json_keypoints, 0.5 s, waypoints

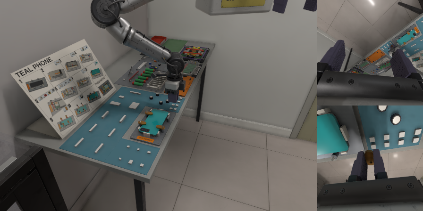R 192 -330 870, 0 0 -100, -83 56 0, 16. L 444 -66 1290, 0 0 -100, 0 -100 0, 94. Base. Camera 1007 -599 1413, -80 20 -56, 24 97 0
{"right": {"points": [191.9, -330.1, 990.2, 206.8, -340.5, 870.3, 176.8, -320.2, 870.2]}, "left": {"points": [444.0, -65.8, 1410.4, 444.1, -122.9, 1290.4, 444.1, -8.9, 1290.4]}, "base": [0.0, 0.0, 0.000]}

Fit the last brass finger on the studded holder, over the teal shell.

{"right": {"points": [267.7, -381.6, 988.2, 280.2, -390.4, 868.3, 255.2, -373.5, 868.2]}, "left": {"points": [443.7, -65.7, 1410.2, 443.6, -122.7, 1290.2, 443.6, -8.7, 1290.2]}, "base": [0.2, 0.3, 0.000]}
